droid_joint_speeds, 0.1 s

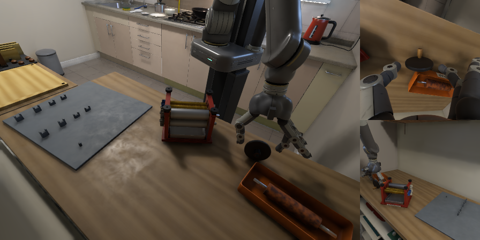R joints -60 33 5 109 -6 33 -71, 292 521 78, 2 19 -98, -58 80 15, 96, tips 0 -61 176, 30 123 159, 0 58 178, -30 123 159. Torso joints 791. Base. Camera 745 682 480, -45 -62 -65, -84 54 7

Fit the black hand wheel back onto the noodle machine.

[-0.02, 0.13, 0.00, -0.04, 0.01, -0.11, 0.06, 0.37, 0.000, 0.000, 0.000, 0.000, 0.000, 0.000, 0.000, 0.000, 0.000, 0.000, 0.000, 0.000, 0.000, 0.000, 0.000, 0.00]
